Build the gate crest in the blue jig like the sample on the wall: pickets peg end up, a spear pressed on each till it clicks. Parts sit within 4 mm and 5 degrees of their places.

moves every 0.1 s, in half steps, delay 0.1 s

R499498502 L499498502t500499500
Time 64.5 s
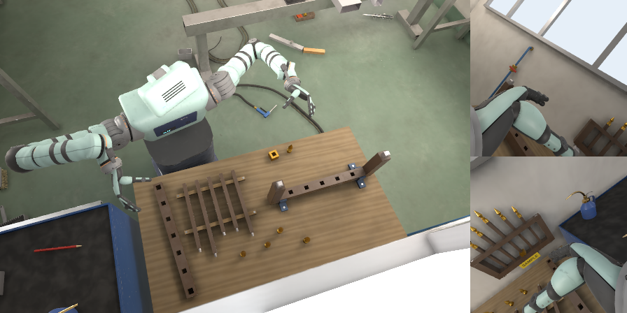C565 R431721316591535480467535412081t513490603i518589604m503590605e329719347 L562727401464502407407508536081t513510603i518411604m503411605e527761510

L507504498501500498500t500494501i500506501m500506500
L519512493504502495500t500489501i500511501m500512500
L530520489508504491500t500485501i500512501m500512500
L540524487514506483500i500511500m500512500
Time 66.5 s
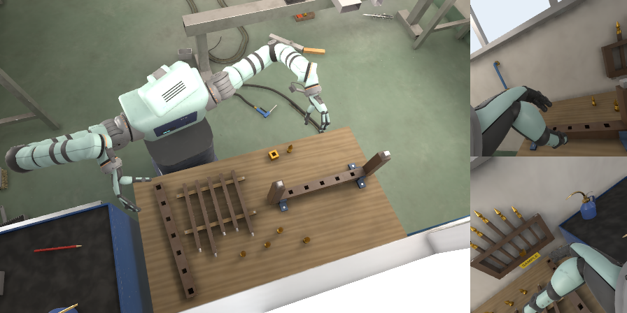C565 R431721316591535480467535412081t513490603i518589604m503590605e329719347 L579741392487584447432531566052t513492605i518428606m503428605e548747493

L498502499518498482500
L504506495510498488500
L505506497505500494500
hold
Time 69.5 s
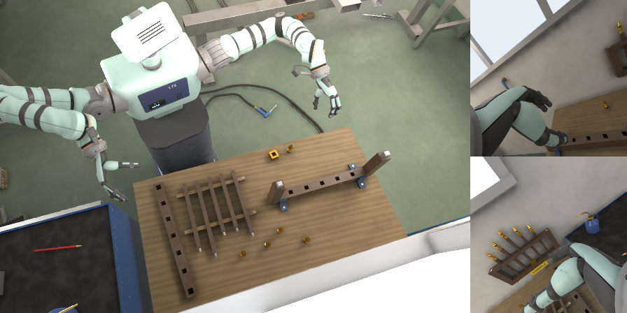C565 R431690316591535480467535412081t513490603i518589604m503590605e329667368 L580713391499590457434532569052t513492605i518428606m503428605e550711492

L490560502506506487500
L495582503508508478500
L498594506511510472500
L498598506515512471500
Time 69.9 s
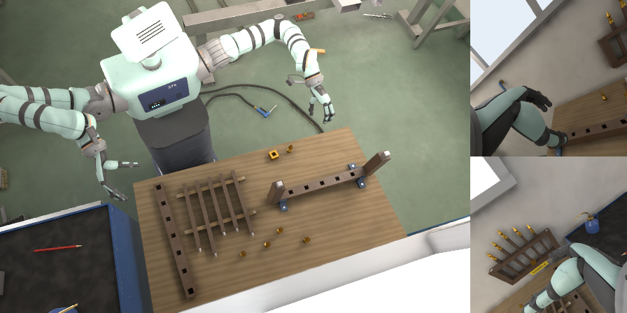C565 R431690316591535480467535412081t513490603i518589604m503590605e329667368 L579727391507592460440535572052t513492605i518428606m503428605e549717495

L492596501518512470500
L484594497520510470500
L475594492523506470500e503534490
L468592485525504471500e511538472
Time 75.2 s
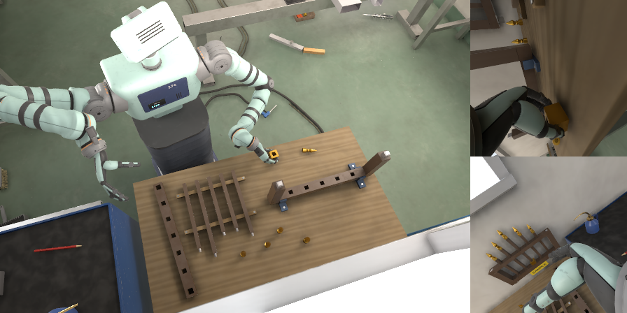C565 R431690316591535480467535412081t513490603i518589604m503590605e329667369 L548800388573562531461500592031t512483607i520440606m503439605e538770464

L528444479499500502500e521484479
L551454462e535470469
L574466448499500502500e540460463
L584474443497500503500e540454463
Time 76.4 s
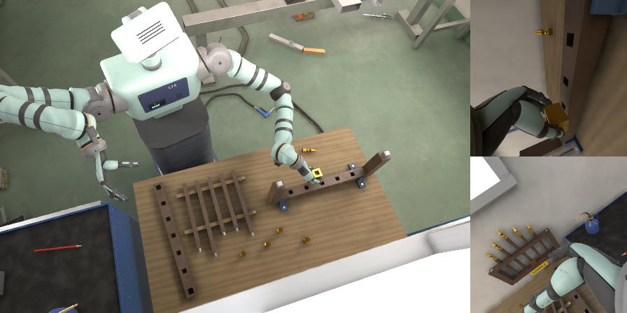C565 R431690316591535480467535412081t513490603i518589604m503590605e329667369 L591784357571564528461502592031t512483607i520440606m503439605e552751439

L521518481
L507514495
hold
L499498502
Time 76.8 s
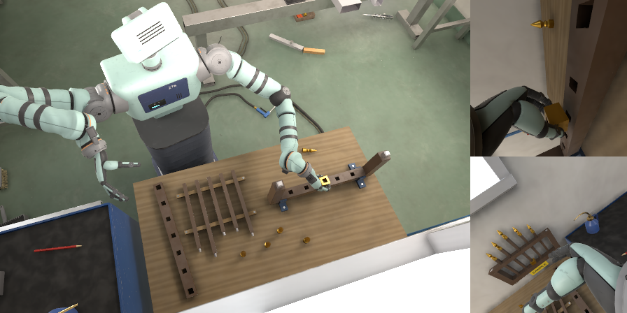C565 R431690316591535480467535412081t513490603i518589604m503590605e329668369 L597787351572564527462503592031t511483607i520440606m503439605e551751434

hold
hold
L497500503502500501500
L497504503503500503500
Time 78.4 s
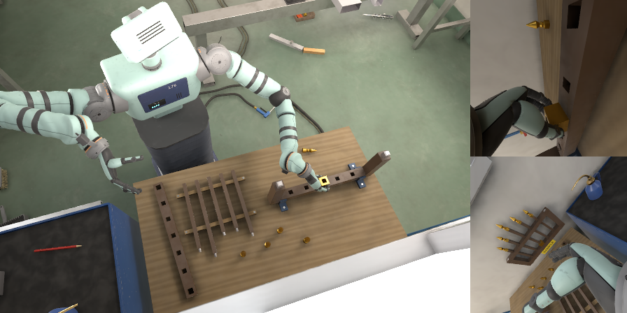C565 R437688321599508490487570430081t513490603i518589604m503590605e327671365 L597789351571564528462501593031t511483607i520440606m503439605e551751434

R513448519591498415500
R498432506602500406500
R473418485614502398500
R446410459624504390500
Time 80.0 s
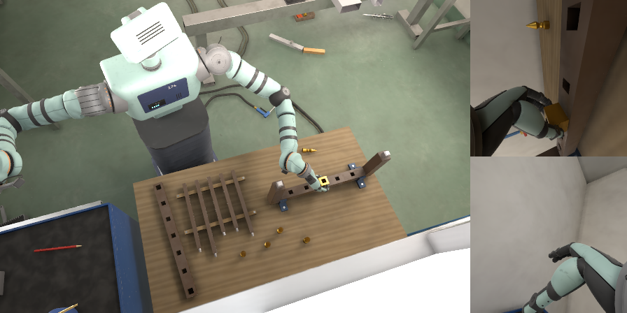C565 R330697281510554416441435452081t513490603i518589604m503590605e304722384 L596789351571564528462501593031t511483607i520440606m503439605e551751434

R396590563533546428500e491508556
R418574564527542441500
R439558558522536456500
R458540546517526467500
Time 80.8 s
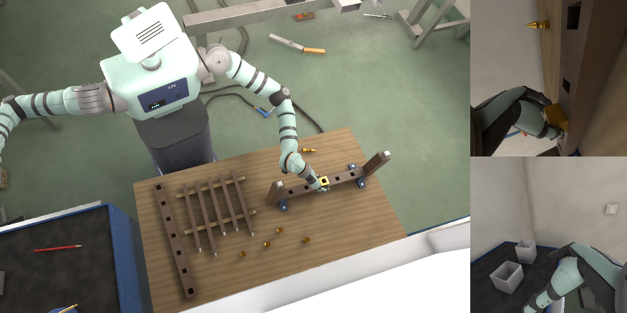C565 R304722300516568428402500478081t513490603i518589604m503590605e302726401 L597789351571564528462501593031t511483607i520440606m503439605e551751434

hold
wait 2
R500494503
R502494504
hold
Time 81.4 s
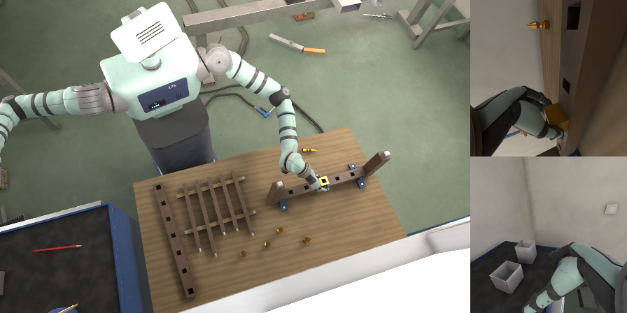C565 R304722300516568429402500478081t513490603i518589604m503590605e302726401 L597789351571564528462501593031t511483607i520440606m503439605e551751434

hold
Lt501479496i499510497m500511496
Lt500491499i500505499m500505499
Lt500501500i500499500m500499500
Li500499500
Lt500501500i500498500m500498500
Lt500501500i500498500m500498500
Lt500503499i500496500m500496500
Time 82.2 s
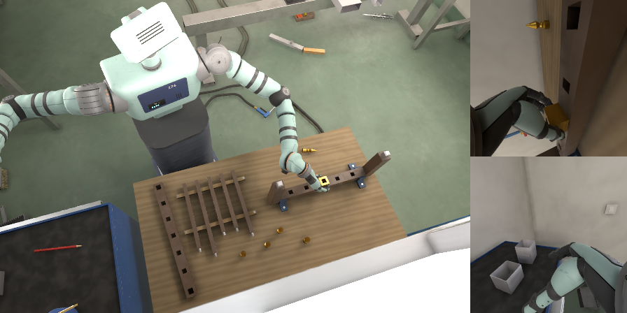C565 R304722300516568429402500478081t513490603i518589604m503590605e302726401 L597789351571564528462501593035t511485607i521438606m503437605e551751434

L491488498t501509498i499492500m500491500
L480474493t502510498i498488500m500486500
L468460494497500503500t502509498i498488500m500487500
L461448496494500510500t501504499i498494500m500493500e504488501
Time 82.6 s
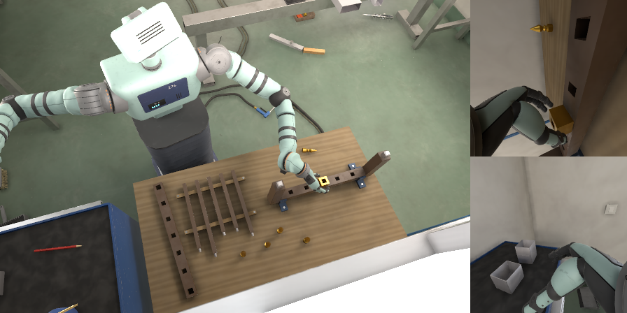C565 R304721300516568429402500478081t513490603i518589604m503590605e302726401 L594786350571564528462501593054t512493605i519428606m503426605e551751433

L469448505487500518500i499500500m501499500
L483456517482498527500m501503500
L492464525478498531500t500499500m500504500
L496464526478498531500m500504500
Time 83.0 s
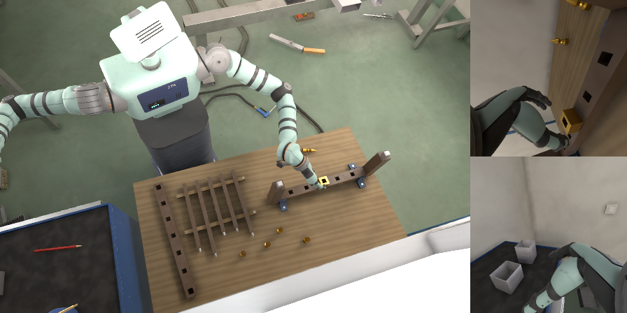C565 R304722300516568429402500478081t513490603i518589604m503590605e302726401 L587776352560578521461505592059t513496604i518426606m504423605e552748437

R500496503 L496466526480498533500
L495466527480498533500
L492464528480498530500
L492462528481496531500
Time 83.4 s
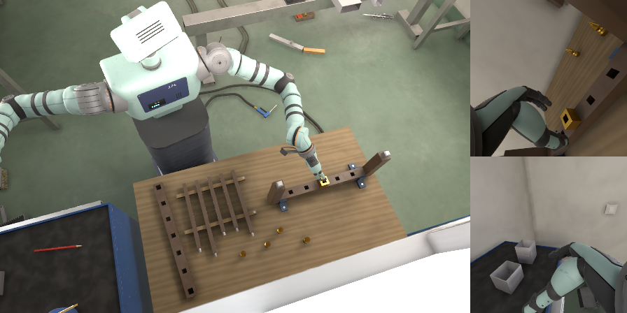C565 R304721300516568429402500478081t513490603i518589604m503590605e302726401 L586769357539592508458510590057t513495604i518426606m504426605e555745446

L491460529480496533500
L488460529480496533500
L488458529481496531500
L485458529483496533500
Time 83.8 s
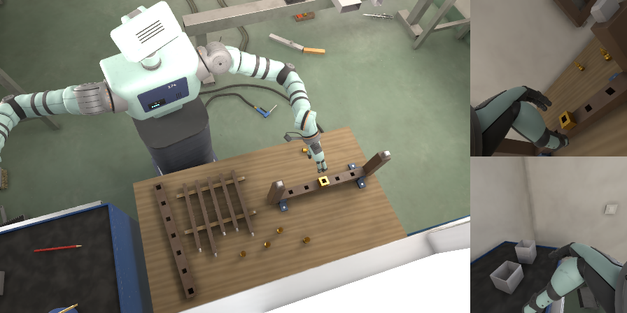C565 R304721300516568429402500478081t513490603i518589604m503590605e302726401 L582761362515599494453512587057t513495604i518426606m504426605e557741455

L484456531481496534500
L484452531481496534500
L481450531483496533500
L481450531483496533500
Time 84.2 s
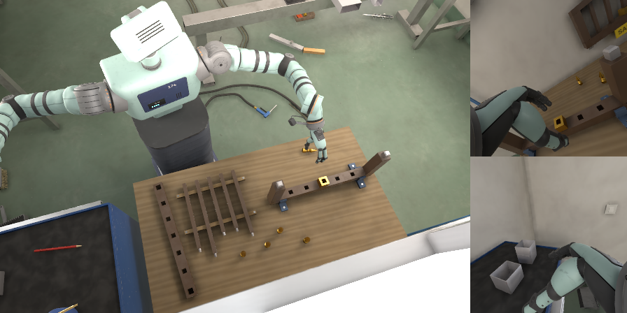C565 R304721300516568429402500478081t513490603i518589604m503590605e302726401 L578752368491598481447512584057t513495604i518426606m504426605e557737464

L480446533480496533500
L478444534480496533500
L477444536483496533500
L476444534483496533500
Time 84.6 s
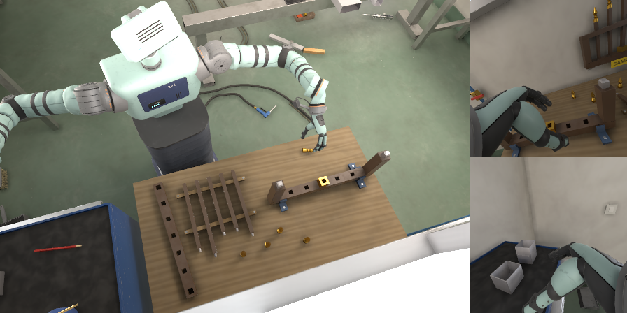C565 R304721300516568429402500478081t513490603i518589604m503590605e302726401 L573740374469589466442510581057t513495604i518426606m504426605e556734472

L474444533483494533500
L474444533481494534500
L476444534481496534500e488516524
L476444534481496531500
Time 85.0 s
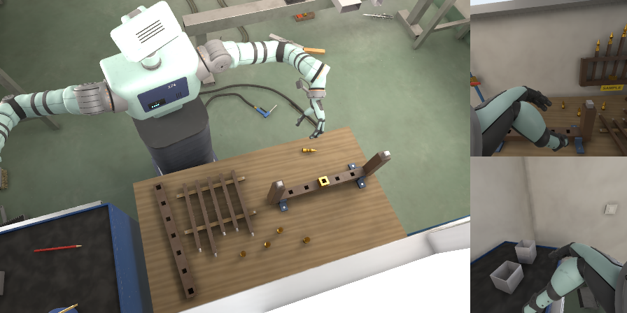C565 R304721300516568429402500478081t513490603i518589604m503590605e302726401 L567728381450573453436506577057t513495604i518426606m504426605e554734480

L474444533482496530500
L474444533484496528500
L477450530487498521500
L480460523492500512500
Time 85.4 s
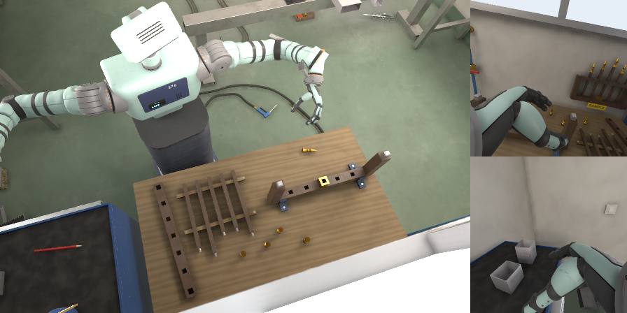C565 R304721300516568429402500478081t513490603i518589604m503590605e302726401 L561715388438554443433501574057t513495604i518426606m504426605e551736485

L488476514496500507500
L495488506
hold
hold
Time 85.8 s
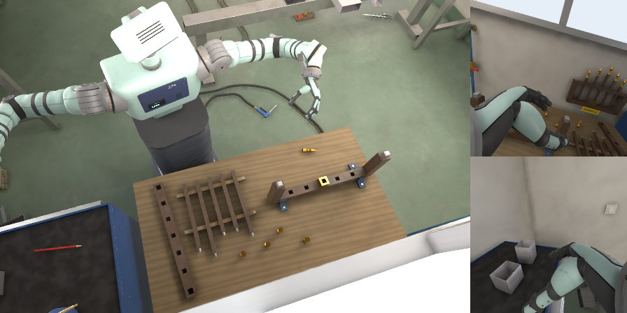C565 R304721300516568429402500478081t513490603i518589604m503590605e302726401 L559711390436550442433500574057t513495604i518426606m504426605e550736487

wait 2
B500501500
L500498500 B501506501
B501515504
B502525506
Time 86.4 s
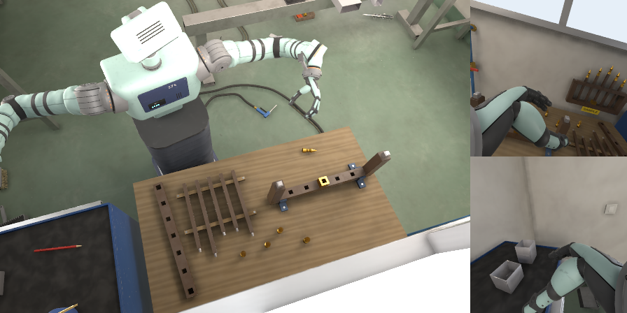C565 R304722300517568429402501478081t513490603i518589604m503590605e303726401 L559711391436550442433500574057t513495604i518426606m504426605e551736488

B503535508
B504543510
B504550512
B504556513
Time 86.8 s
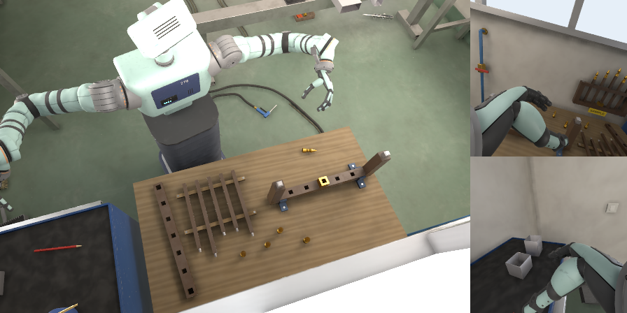C565 R322722303518568429403501476081t513490603i518589604m503590605e317726403 L574711399437550440431500572057t513495604i518426606m504426605e563736496

B505561514
B505564515
B505566515
B505568515
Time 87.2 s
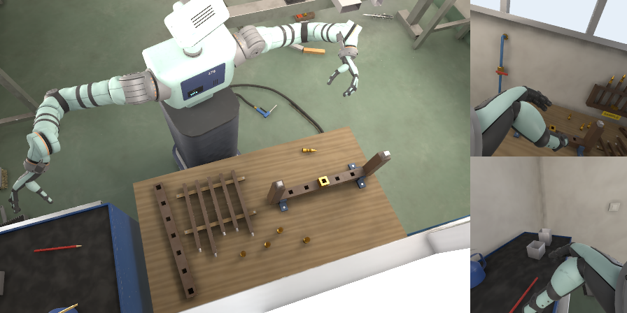C565 R352722309521568430404500472081t513490603i518589604m503590605e343726409 L599711416440550438428500569057t513495604i518426606m504426605e585736512

B505568516
B505565516
B505561514
B504557513
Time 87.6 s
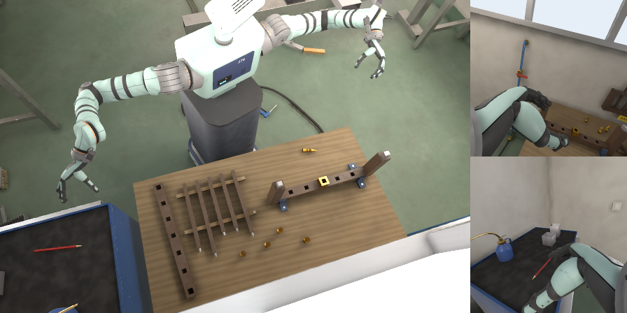C565 R386721318524568431406500467081t513490603i518589604m503590605e372726417 L628711436443550435425500566057t513495604i518426606m504426605e608736532

B504551512
R493500499500500500500 B504544510
B503536508
B502527506
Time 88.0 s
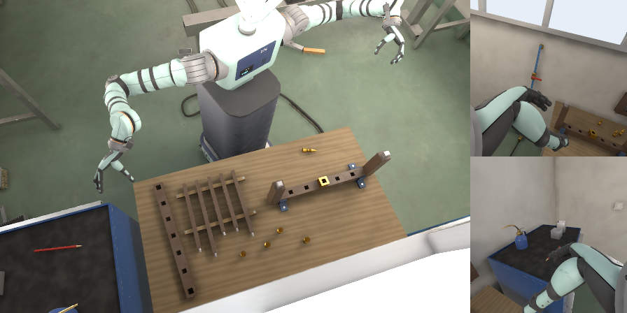C565 R411721326526568432407500464081t513490603i518589604m503590605e393726424 L649711453445550433422500563057t513495604i518426606m504426605e625736547

B501517504
B501508502
hold
hold
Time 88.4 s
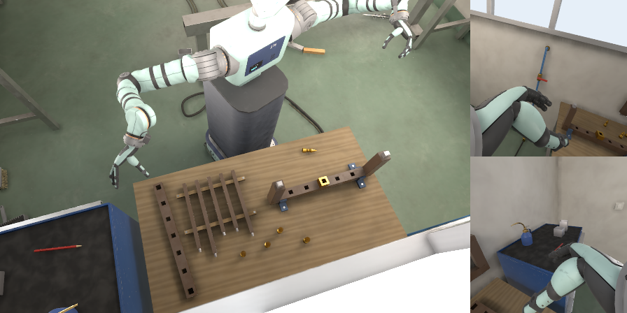C565 R421721329527568432407500462081t513490603i518589604m503590605e402726427 L657711459446550432422500562057t513495604i518426606m504426605e632736553

hold
hold
hold
R507514498t500504501i500496501m500496500
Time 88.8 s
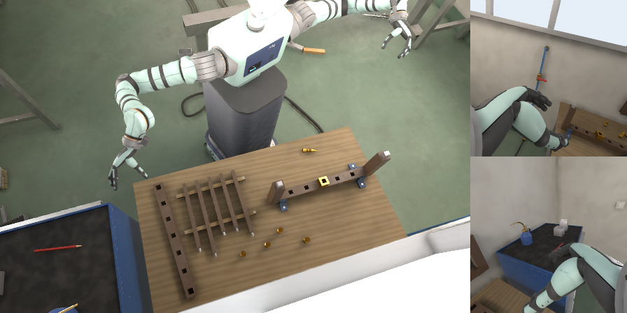C565 R419722328528568432407500462081t513490603i518589604m503590605e401726427 L656711458446550432422500562057t513495604i518426606m504426605e632736553

R508536491t500510501i500490501m500490500
R509562484498498499500t500511501i500488501m500488500
R510584482t500511500i500489500m500488500
R513596482498498499500t500515501i500492501m500496500
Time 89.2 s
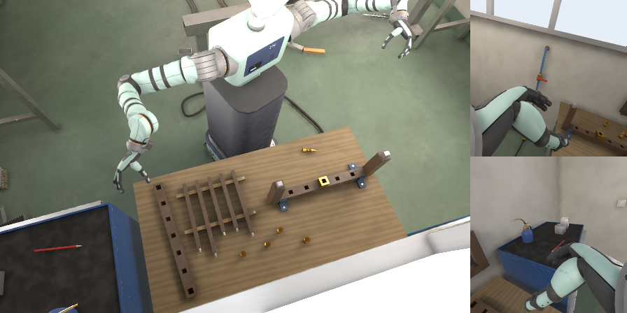C565 R421729326528568432407500462070t513498605i518579606m503581605e402730427 L656711459446550432422500562057t513495604i518426606m504426605e632736553

R516600482498496499500t500501500i500500499m500499500
R518602479t500507500i500497500m500497500
R522602477t501524496i500484499m500490499e519546490
R525600474t500499499i500499500m500498500e523548486
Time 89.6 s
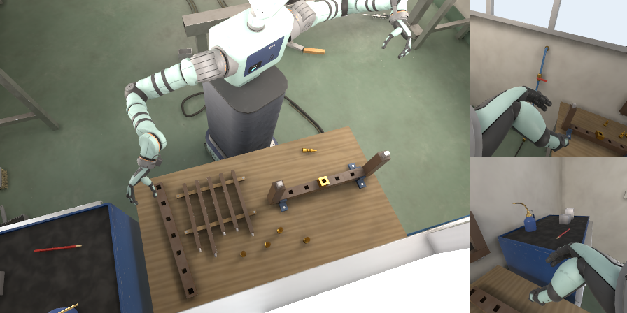C565 R425752321530567432408500460056t513506605i518574605m503576605e405741427 L656711459446550432422500562057t513495604i518426606m504426605e632736553

R526598473t500492500i500504500e528550479
R532596472500502500500e533552473
R536594470502504501500e539552470
R536584468e543548466
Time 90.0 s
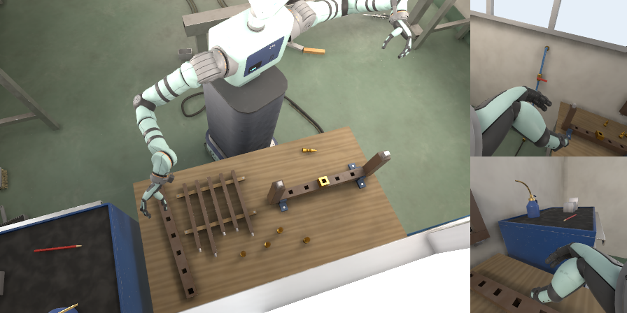C565 R431775315529567432408500461053t513508605i518572606m503573605e412752422 L656711459446550432422500562057t513495604i518426606m504426605e632736553

R532574466502502501500e541542467
R521554473e533530471
R513534479e523518480
R503514490e512506489
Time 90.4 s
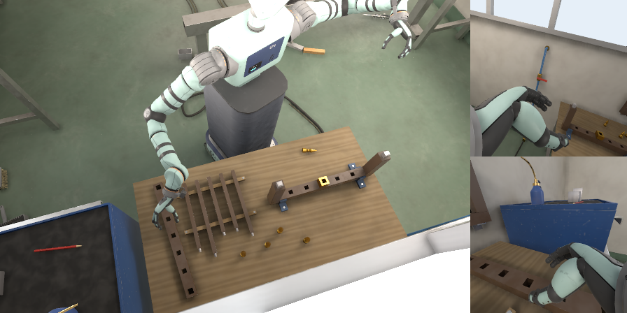C565 R438791307527568432407500462056t513505605i518573606m503574605e420761415 L656711458446550432422500562057t513495604i518426606m504426605e632736553

Re504502495
R499496502
hold
R500498500
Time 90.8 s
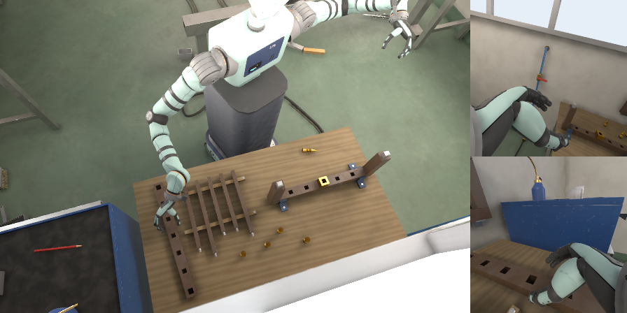C565 R439794306527568432407500462056t513505605i518573606m503574605e422763414 L656711459446550432422500562057t513495604i518426606m504426605e632736553

R500508494500502500500
R503518487
R507524480
R508528475501500498500
